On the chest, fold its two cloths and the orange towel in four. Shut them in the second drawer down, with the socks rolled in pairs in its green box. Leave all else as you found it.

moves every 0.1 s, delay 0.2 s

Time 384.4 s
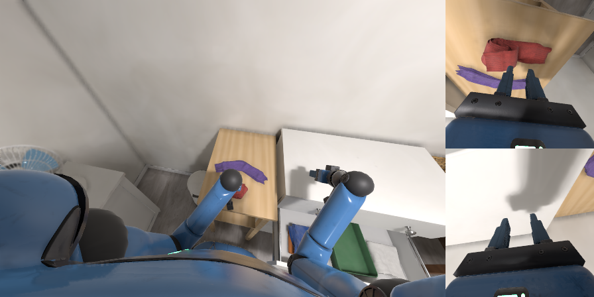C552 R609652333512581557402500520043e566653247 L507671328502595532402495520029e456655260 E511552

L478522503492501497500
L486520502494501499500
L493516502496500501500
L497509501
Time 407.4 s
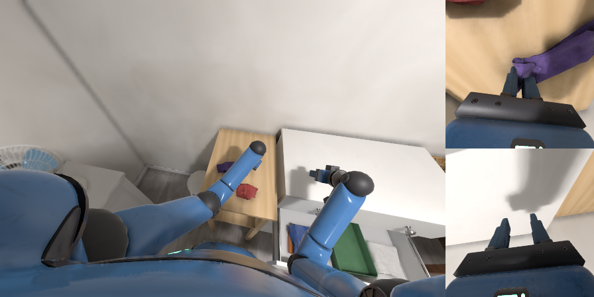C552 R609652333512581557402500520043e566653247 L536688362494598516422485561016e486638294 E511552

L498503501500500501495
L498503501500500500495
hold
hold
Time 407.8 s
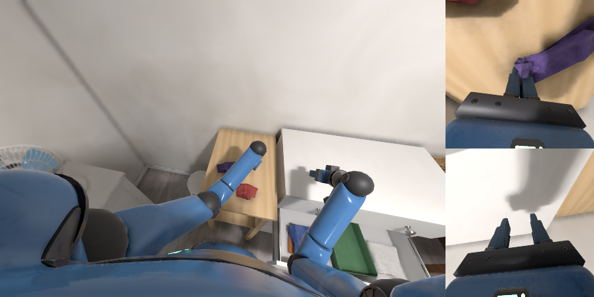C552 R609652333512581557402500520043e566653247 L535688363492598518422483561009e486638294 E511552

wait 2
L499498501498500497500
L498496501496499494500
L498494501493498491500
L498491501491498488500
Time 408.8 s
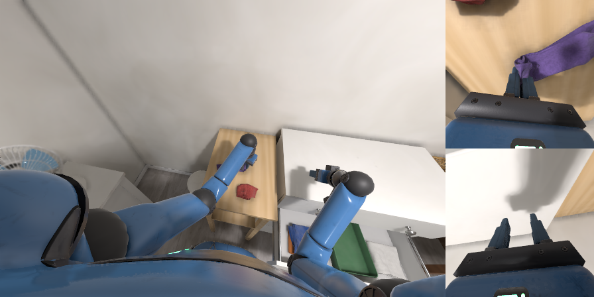C552 R609652333512581557402500520043e566653247 L534684363511599505419506559009e482638297 E511552

L497494502492496487500
L497494502492495487500
L497495501492495486500
L497496501492496486500
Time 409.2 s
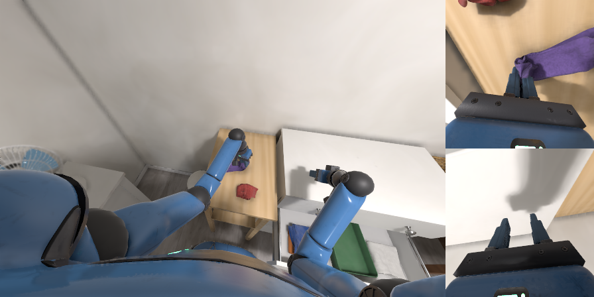C552 R609652333512581557402500520043e566653247 L533681364531595494420529552009e476638299 E511552

L497496501492496486500
L498497501493496485500
L498498501493496485500
L497498501493496486500
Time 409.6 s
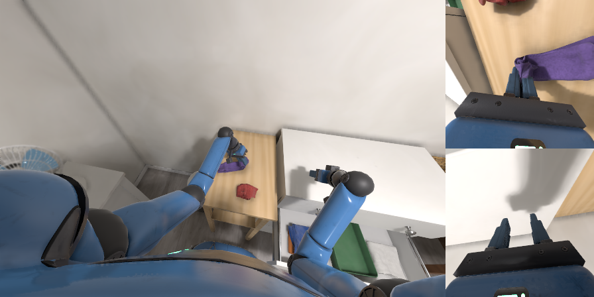C552 R609652333512581557402500520043e566653247 L532679365553583485426554541009e469640300 E511552

L497498501493496486500
L498497501494496485500
L497498501494495485500
L496498501494494486500
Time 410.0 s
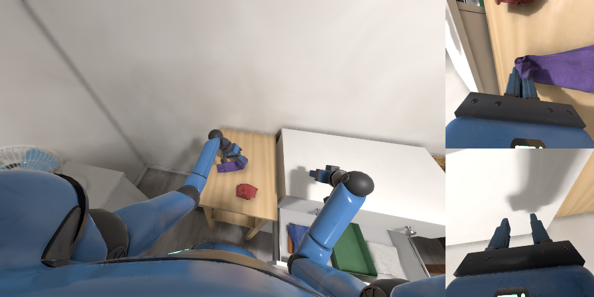C552 R609652333512581557402500520043e566653247 L531678365569570481437571531009e466641300 E511552

L495499501494493486500
L494502501495492488500
L492505500498490494500
L490508500500489500500
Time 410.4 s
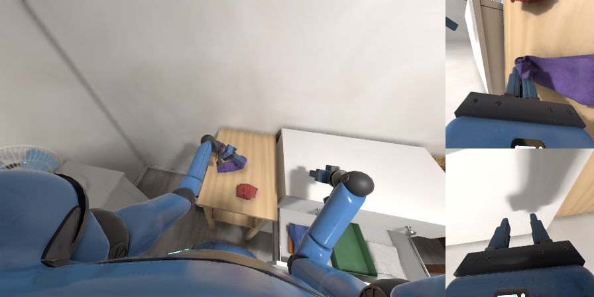C552 R609652333512581557402500520043e566653247 L529677366584551482452585519008e461642299 E511552

L488509500500488505500
L488508500500488508500
L490506500501491508500
L493504499500494506500
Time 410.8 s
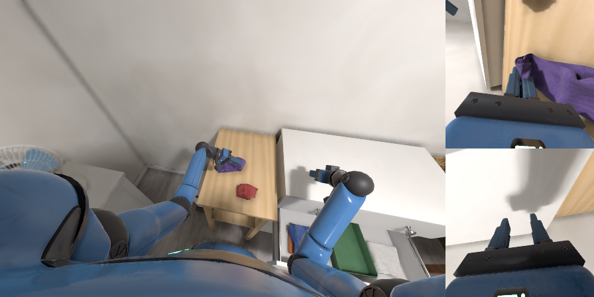C552 R609652333512581557402500520043e566653247 L524681366586551498449586509008e458648288 E511552

L497502500500497503500
L500500500500499501500
hold
hold
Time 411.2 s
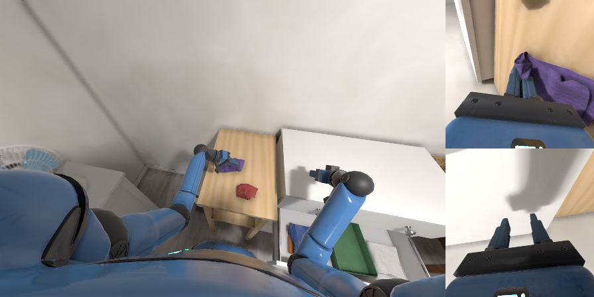C552 R609652333512581557402500520043e566653247 L522682366582557505443582505008e457649285 E511552

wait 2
L499500500
hold
L500500500
hold
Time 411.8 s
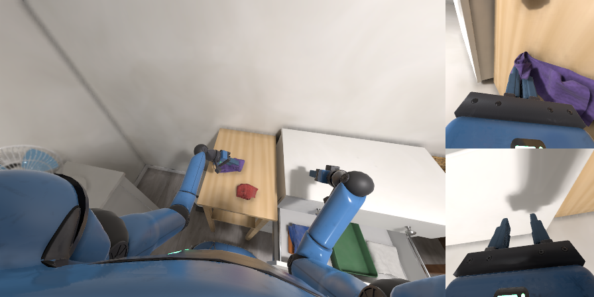C552 R609652333512581557402500520043e566653247 L522682366582557505442582505008e457649285 E511552

hold
L501496500500502500500
L503492500500504499500
L506489500499507497500
L509487499499509497500
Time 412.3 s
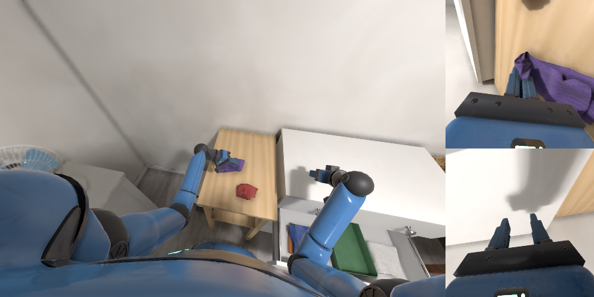C552 R609652333512581557402500520043e566653247 L522681366582557502443582507008e458649286 E511552

L510489499499511497500
L512491499499512496500
L514493499499514497500
L514496497500515497500
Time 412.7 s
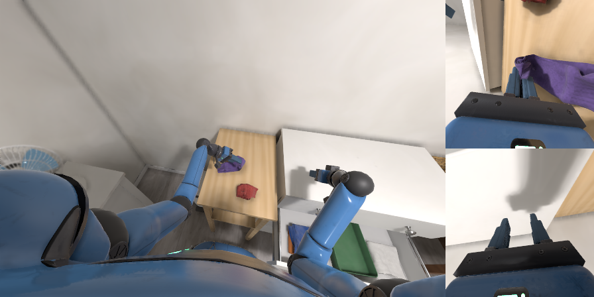C552 R609652333512581557402500520043e566653247 L526677366584553490448585514008e459646292 E511552

L512502496499512496500
L509508495499509497500
L503511498501505501500
L497513501502501505500
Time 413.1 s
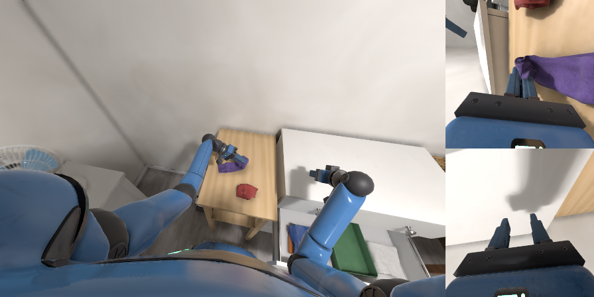C552 R609652333512581557402500520043e566653247 L532677364583548473456587522008e463640302 E511552

L495512501503499507500
L495508501503498507500
L497504501
hold
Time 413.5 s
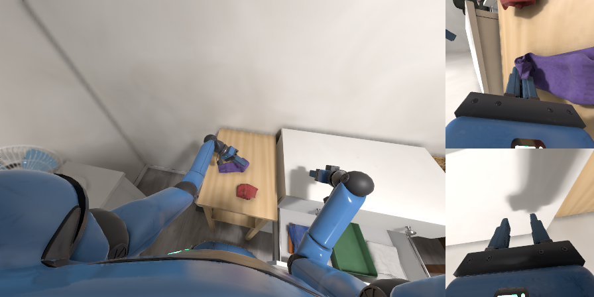C552 R609652333512581557402500520043e566653247 L531682364579555473450583526008e464639304 E511552

hold
hold
hold
hold
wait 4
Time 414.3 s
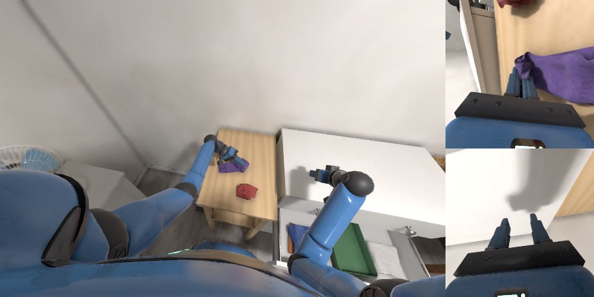C552 R609652333512581557402500520043e566653247 L530682365578557474449582526008e464639303 E511552

hold
L502498500502499503512
L503495499503497506520
L501495500504497508500
L497497501504498510526
L494497502505499512500
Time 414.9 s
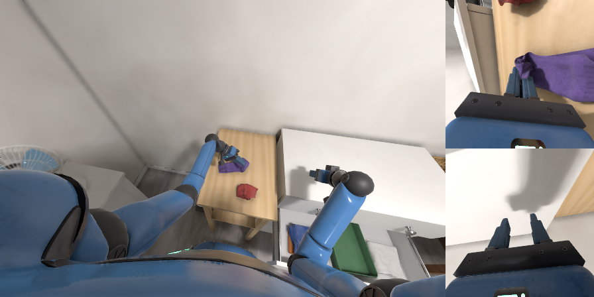C552 R609652333512581557402500520043e566653247 L531681365575563478443578526008e465640302 E511552

L492497503507499513500
L489498504508499514500
L486498504508498515500
L487496502506495513500
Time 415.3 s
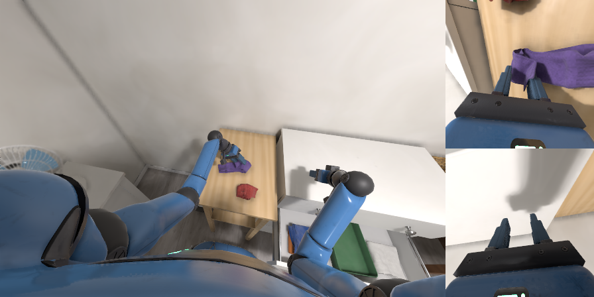C552 R609652333512581557402500520043e566653247 L528680366562577486429563532034e466641299 E511552

L489495500504492510500
L489495500504490509503
L488497499504490509504
L487498499503491509500
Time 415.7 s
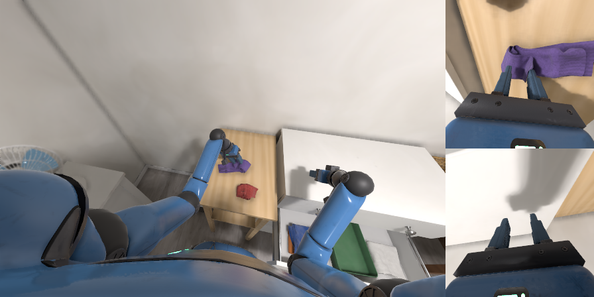C552 R609652333512581557402500520043e566653247 L522678367547588498416546529034e467643296 E511552

L486499498503490509507
L484500497502490509500
L482501497501490508500
L481502496501489508500
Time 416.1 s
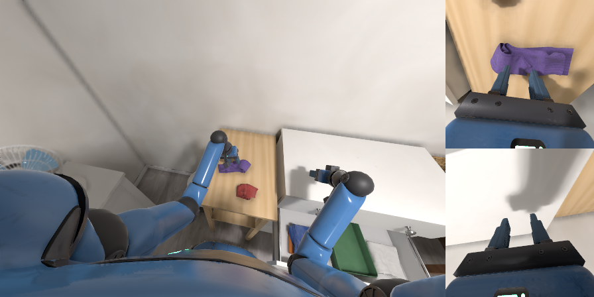C552 R609652333512581557402500520043e566653247 L516678366534594509407532517041e466645291 E511552

L480503496500489509505
L480503496500490509500
L481504495500490509500
L482507494499490509500
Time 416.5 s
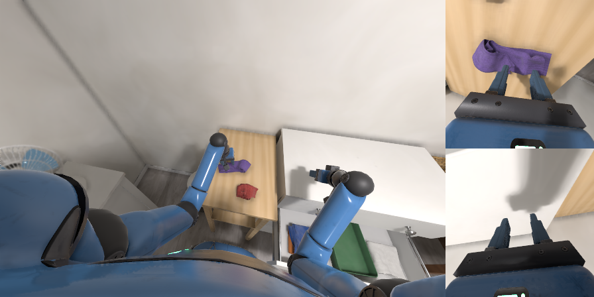C552 R609652333512581557402500520043e566653247 L508679365519597514402519501046e466647287 E511552

L485510495498491508500
L491508497498494505500
hold
hold
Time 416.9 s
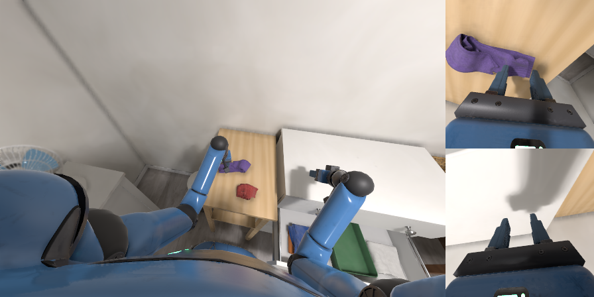C552 R609652333512581557402500520043e566653247 L500682362505599514401507487046e465648285 E511552

hold
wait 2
L503495500501502500504
L507490501502504501513
L513486503502507502500
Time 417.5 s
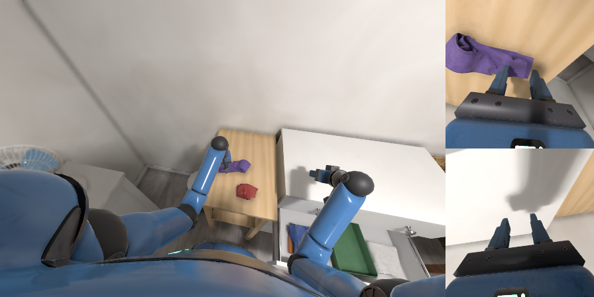C552 R609652333512581557402500520043e566653247 L500682362505599514401506487046e465648285 E511552

L517484503502509503520
L520487503502510503500
L522493503502510502506
L524495503501511502500
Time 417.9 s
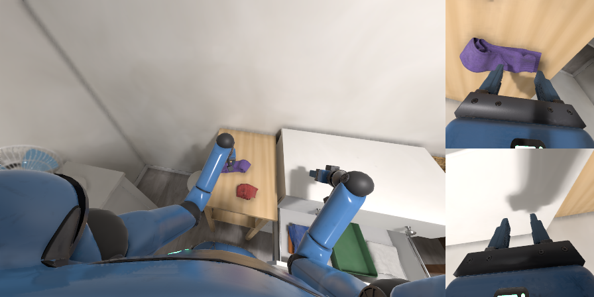C552 R609652333512581557402500520043e566653247 L507676363503599517400503499066e468647287 E511552

L524495503500511503507
L525496502500511503500
L526498502500511502504
L525500501500510502500
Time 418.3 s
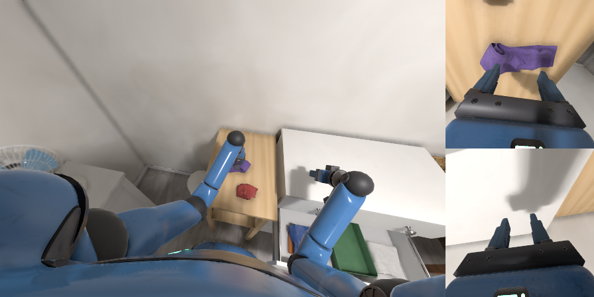C552 R609652333512581557402500520043e566653247 L519674365502598517402499517079e476643292 E511552

L523503501500510503500
L520510501499509503500
L515516499498508503500
L508516499498505502500
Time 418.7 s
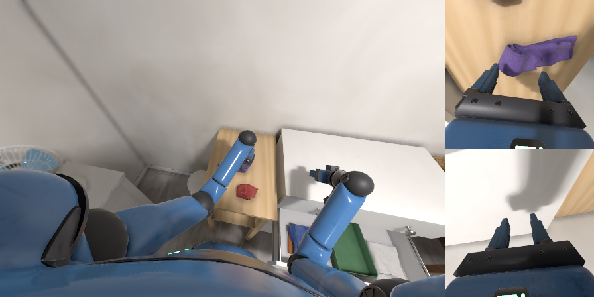C552 R609652333512581557402500520043e566653247 L529676366500599516406494532083e482639295 E511552

L503513499499503501500
L501506500
hold
hold
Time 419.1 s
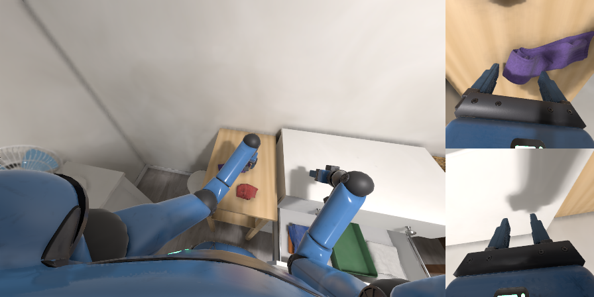C552 R609652333512581557402500520043e566653247 L531682365498599514408493538083e483638295 E511552

L500500500
L500501500499500500500
L499505500
L499509499499499500500
L499512498
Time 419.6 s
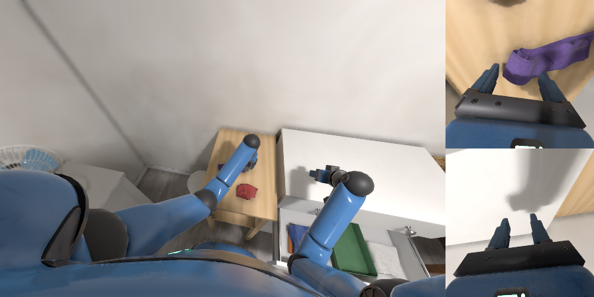C552 R609652333512581557402500520043e566653247 L531682365498599514408493538083e484638296 E511552

L499510498499500500500
L499506499
hold
L500500500
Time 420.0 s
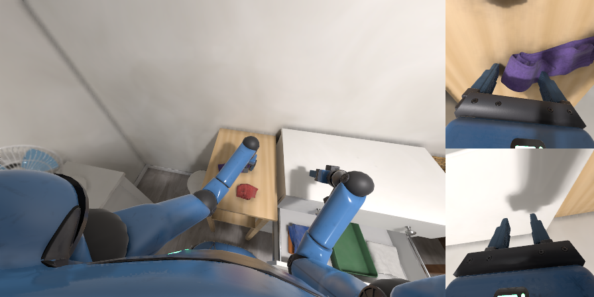C552 R609652333512581557402500520043e566653247 L531686365498599512407494537083e483638295 E511552

L500500500500500500492
hold
hold
hold
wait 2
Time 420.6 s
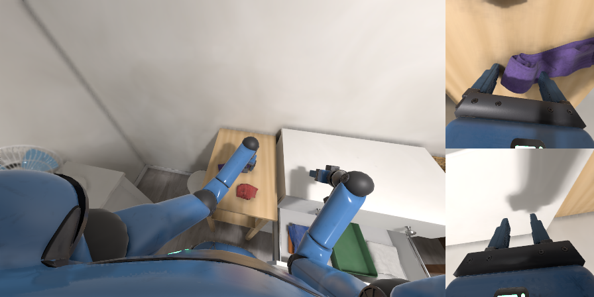C552 R609652333512581557402500520043e566653247 L531687365498599512407494537076e483638295 E511552

L500499499500500500490
L501499499
L502500499500500500490
L502500499
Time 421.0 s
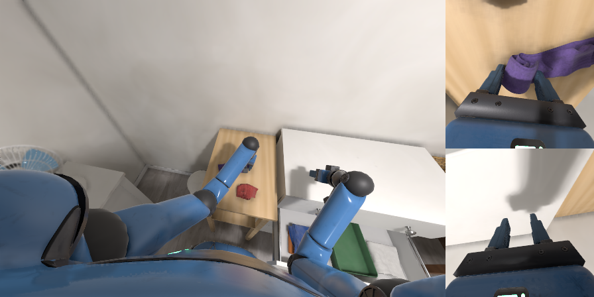C552 R609652333512581557402500520043e566653247 L531687365498599512407494537065e483638295 E511552

L502500499500500500490
L502500499500500500490
L502500499500500500490
L502500499500500500490
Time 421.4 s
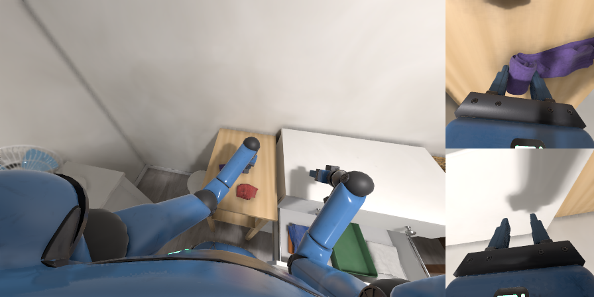C552 R609652333512581557402500520043e566653247 L532687364498599512407494537046e484638295 E511552

L502500499500500500490
L502500499500500500490
L502500499500500500490
L502500499500500500490
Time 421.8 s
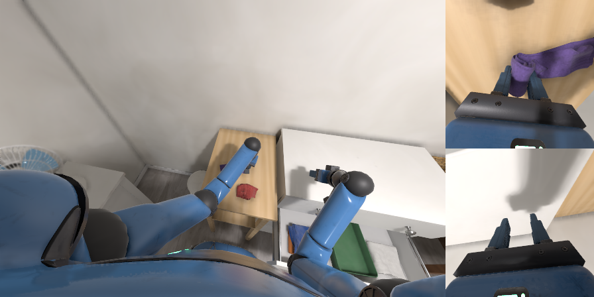C552 R609652333512581557402500520043e566653247 L533687364498599512407493537036e484638295 E511552

L502500499500500500490
L502500499500500500490
L502500499500500500490
L501500500500500500490
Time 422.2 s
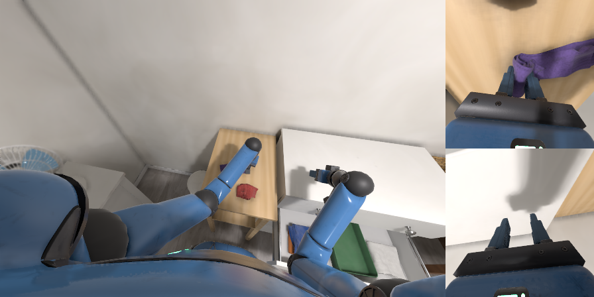C552 R609652333512581557402500520043e566653247 L534687364498599512407493537026e484638295 E511552

L500500500500500500490
hold
L500500499500500500492
L500500500500500500492
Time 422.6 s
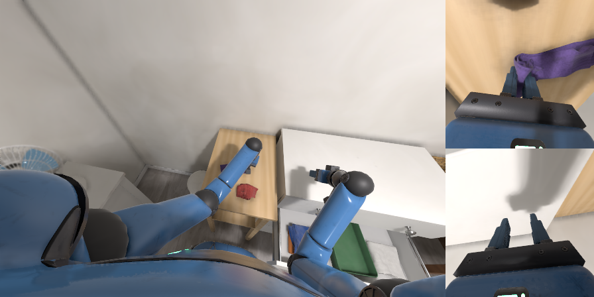C552 R609652333512581557402500520043e566653247 L534687364498599512407493537017e485637295 E511552

L500500500500500500492
hold
L500500500500500500494
L500500500500500500494
L500500500500500500495
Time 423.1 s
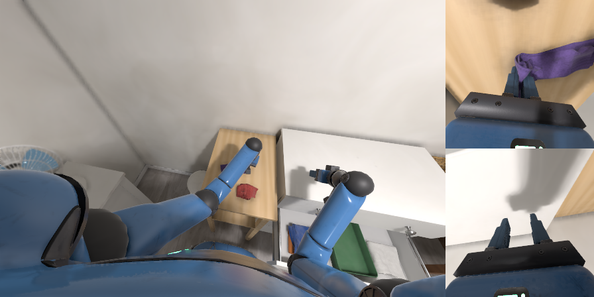C552 R609652333512581557402500520043e566653247 L534687364498599512407493537012e485637295 E511552

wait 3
L500496499499500497500
L501492499497501493500
L500489500496501490500
L500488501495500488500
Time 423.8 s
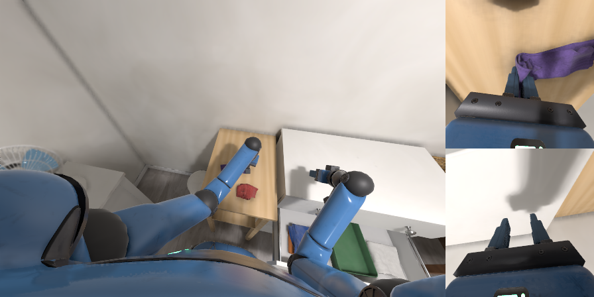C552 R609652333512581557402500520043e566653247 L534686363501599511407497537011e484638295 E511552

L500489500494500486500
L500491500494500485500
L499493501494500485500
L499493501494500485500
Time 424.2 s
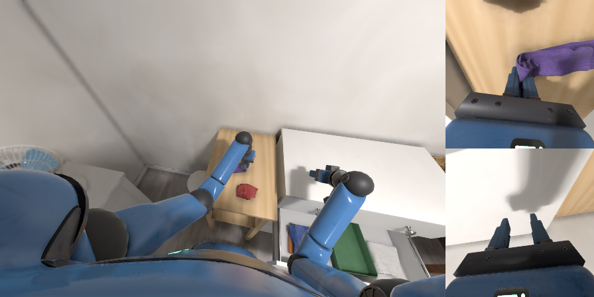C552 R609652333512581557402500520043e566653247 L534681363520598503409518537011e480639296 E511552

L500494500495500485500
L500495500495500485500
L499496500494500485500
L499497500494500484500
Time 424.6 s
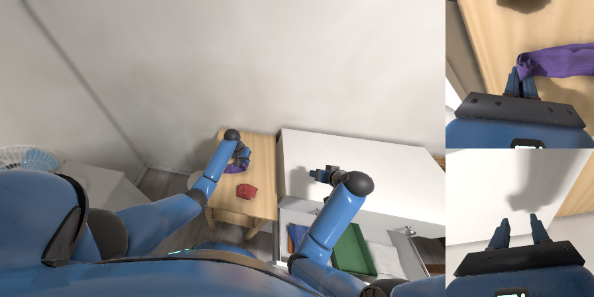C552 R609652333512581557402500520043e566653247 L534678364542591495416541535011e474641297 E511552

L500497500495500484500
L500497500495500485500
L499497500494500485500
L499497500494500485500
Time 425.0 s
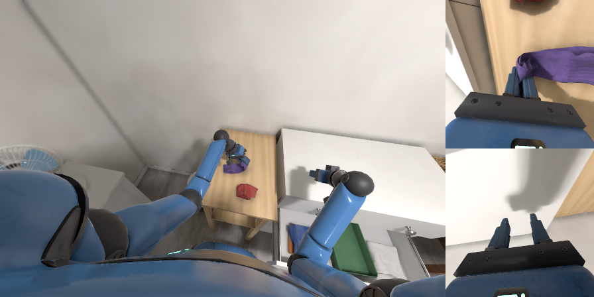C552 R609652333512581557402500520043e566653247 L534677364562578488428562530011e469642297 E511552

L499497500494499485500
L499497500494499485500
L498499500495499485500
L498500501495499486500
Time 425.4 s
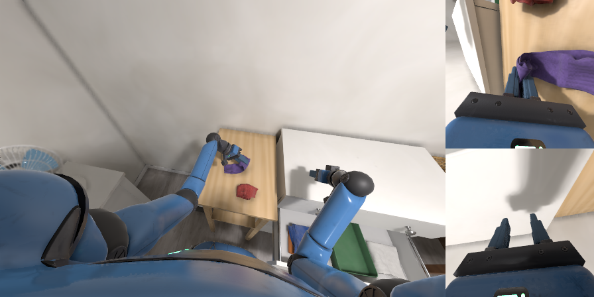C552 R609652333512581557402500520043e566653247 L534676364578560482444579523011e465642298 E511552

L499501500496499488500
L499500500497499491500
L499500499498500495500
hold
